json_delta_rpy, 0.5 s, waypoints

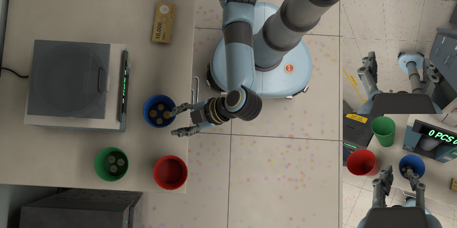R 441 -425 141, 16 -65 -74, -94 -34 10, 37. L 614 241 148, 0 0 -100, 0 -100 0, 104. Camera 532 -443 1135, -11 0 -99, -6 100 1

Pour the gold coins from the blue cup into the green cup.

{"right": {"position": {"x": 0.4, "y": 0.0, "z": -12.5}}, "left": {"position": {"x": 0.4, "y": 0.0, "z": -12.5}}}
